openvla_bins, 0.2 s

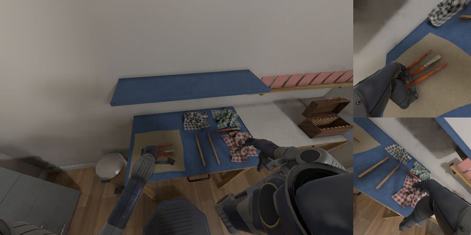R 343 177 538, 0 66 75, -15 -74 65, 96, tips 15 -12 123, 21 106 124, 4 106 125, -13 107 122, -28 104 102. L -121 224 655, -1 62 79, 14 78 -61, 2, tips 18 -34 107, 19 -56 107, 7 -45 65, -11 -42 57, -22 -41 52. Base. Head -9 49. Camera 1442, 0 -66 -75

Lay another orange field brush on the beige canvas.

128 128 128 128 128 128 255 128 128 128 128 128 128 128 128 128 128 128 128 128 128 128 128 128 128 128 128 128 20 128 130 127 128 125 128 128 128 128 128 128 128 128 128 128 128 128 128 128 128
